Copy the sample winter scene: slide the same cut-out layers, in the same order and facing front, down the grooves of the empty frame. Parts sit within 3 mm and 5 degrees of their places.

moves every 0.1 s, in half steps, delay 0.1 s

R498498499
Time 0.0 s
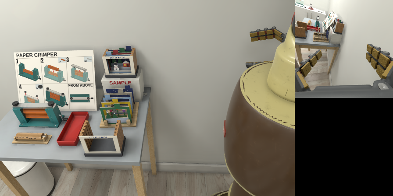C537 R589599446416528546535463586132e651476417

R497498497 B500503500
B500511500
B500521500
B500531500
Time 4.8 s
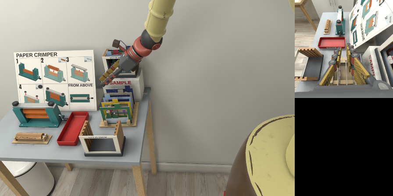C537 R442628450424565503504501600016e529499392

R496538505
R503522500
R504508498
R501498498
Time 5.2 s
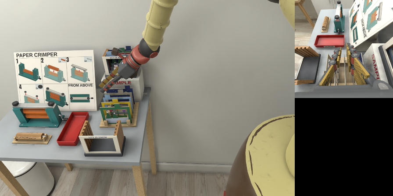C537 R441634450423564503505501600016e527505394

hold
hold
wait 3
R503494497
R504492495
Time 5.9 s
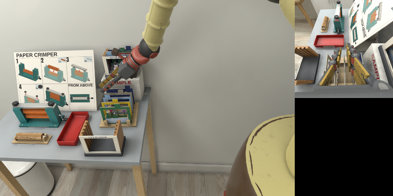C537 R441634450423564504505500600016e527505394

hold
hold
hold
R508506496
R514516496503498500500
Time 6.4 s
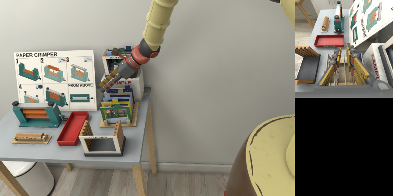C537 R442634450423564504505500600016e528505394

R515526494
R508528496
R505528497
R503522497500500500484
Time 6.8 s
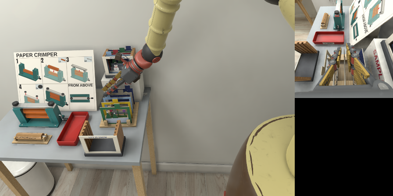C537 R444640450423564503504499600016e528509396

R503512497
R503504497
hold
hold
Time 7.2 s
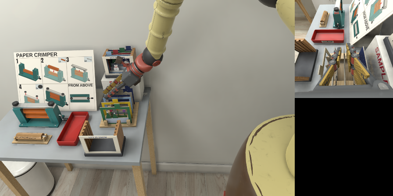C537 R444643450423564503504499600014e527511396

hold
hold
hold
hold
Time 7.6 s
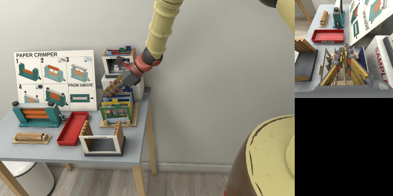C537 R444643450423564503504499600002e527511396

R501478496
R501456496
R503428497
R503408497
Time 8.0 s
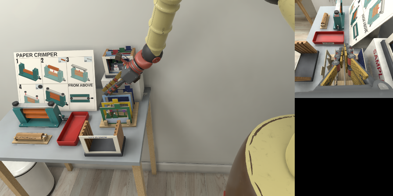C537 R444635450423564504504499600002e528505394

R501398498500500500500
R500398494
R496402483
R491410467500500497500
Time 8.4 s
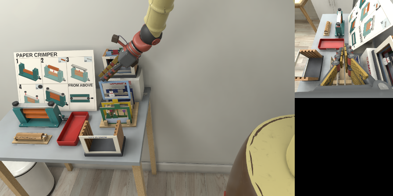C537 R444615449423564504505499600002e532489388

R486440436
R479470410500500497500
R478492395498500496500
R475496396500498494500
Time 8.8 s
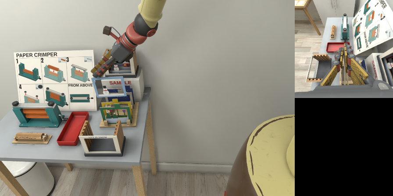C537 R440607433425566505505499600002e530479376

R478498395500498494500
R480498397500500494500
R480496397
R477498397498500496500
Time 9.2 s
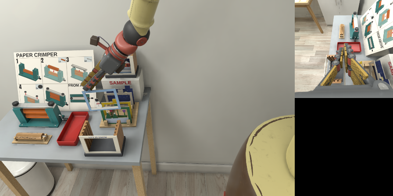C537 R435607411428569505505499600002e526473365

R479506407
R483514421500500497500
R491524451500500497500
R497528479
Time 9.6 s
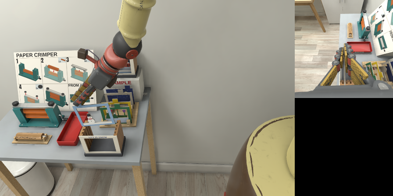C537 R431610395429571505506499600002e522472356

R501520496
R503508500
hold
hold
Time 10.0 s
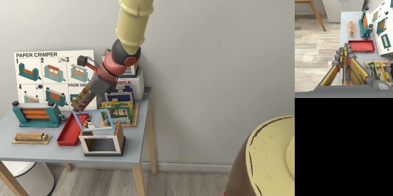C537 R431614395430571504506499600002e521475357

hold
hold
hold
hold
R501498498
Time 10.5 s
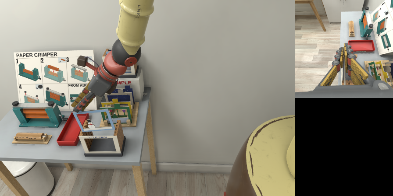C537 R431614395430571505506499600002e521475357

hold
hold
hold
R501502496
R498508496502500501500
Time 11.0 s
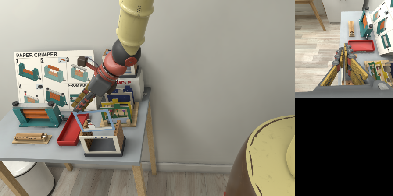C537 R431614395430571505506499600002e521475357

R497512497
R497514497
R503514497500500506500
R511518496499500510500
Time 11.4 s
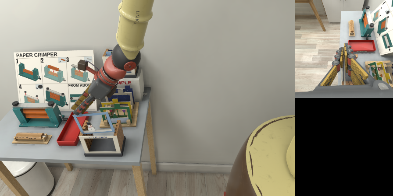C537 R430618395429570505506499600002e519478359

R515536497501500514500
R515556497501500511500
R511572496502502507500
R505576497
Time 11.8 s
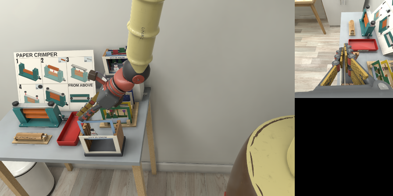C537 R433629395424564505506499600002e517489363

R503564497
R503546497500500500500
R503526497
R504514495500500500510
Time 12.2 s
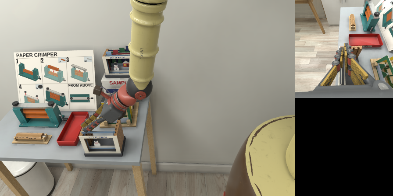C537 R433640395423564505506499600002e514498366

R503504497500500500504
hold
hold
hold
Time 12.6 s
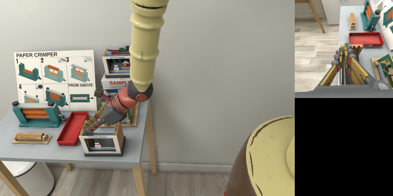C537 R433641395423564505506499600010e514499367

hold
hold
hold
R503476497
R501456498500498500506
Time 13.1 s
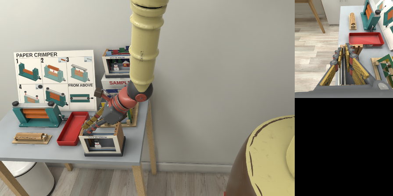C537 R433640395424564505506499600010e514498366

R502440504501488498500
R507442511502478494500
R509458523503462490500
R514482530503450487500
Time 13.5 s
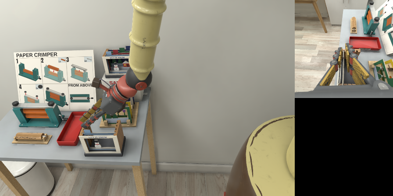C537 R433630396425566498495497600014e518489368

R517496535504444485500
R519500537506442484500
R519498537506440484500
R520498538509434484500
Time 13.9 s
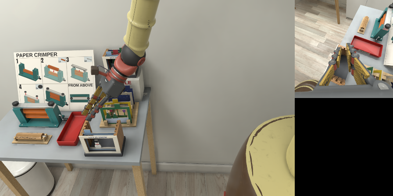C537 R436629404438574473456496590016e518492379

R524498543511430483500
R527500549514426483500
R526500550517424486500
R526500550520424488500
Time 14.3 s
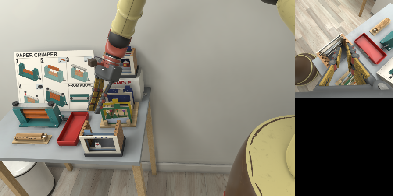C537 R441630414466583455418497557016e514503386

R524498549521426491500
R524498549521426494500
R524498549521424497500
R524498549521424500500
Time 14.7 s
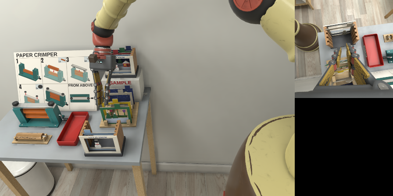C537 R445630425494590457400497506016e509513387

R521498549522424502500
R521498549522424505500
R521498549522424508500
R523498551519424511500
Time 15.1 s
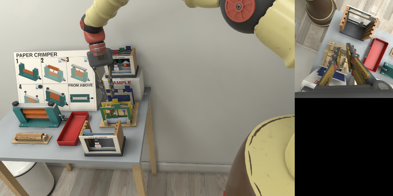C537 R449630437511596473411497454016e506514386

R520496551518424513500
R520496551516426516500
R518498549514426517500
R521498549513426519500
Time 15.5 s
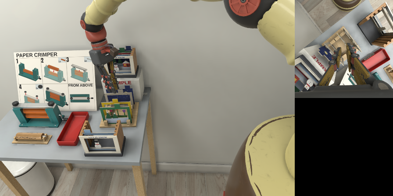C537 R453630448510599491448498414016e509509386

R520498548511426517500
R514508536508444515500
R509520521505468509500
R503520505502484504500
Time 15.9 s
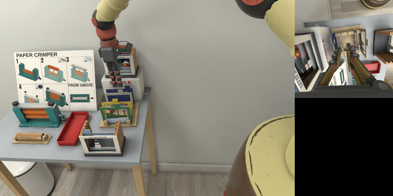C537 R456632457501600500491500400016e513507388

R500508500
R503498497
hold
hold
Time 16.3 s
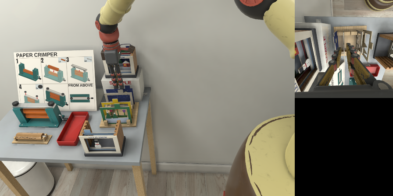C537 R456634458500600501496501400016e514508388

hold
R500514497
R498528499
R500536497
